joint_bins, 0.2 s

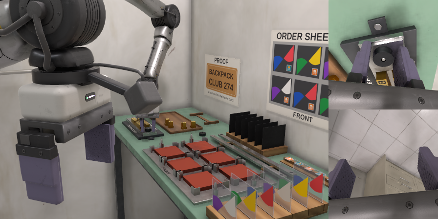R joints 5 47 4 105 50 -108 9, 410 -485 1170, 0 0 -100, 0 -100 0, 94. L joints 42 67 -129 111 8 -38 -153, 119 391 920, 0 0 -100, -95 -32 0, 37. Torso joints 649. Base. Camera 626 -766 1326, -34 91 -25, 94 35 -2

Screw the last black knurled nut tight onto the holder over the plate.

128 128 128 128 128 128 128 255 139 141 124 146 133 121 118 99 128 128 128 128
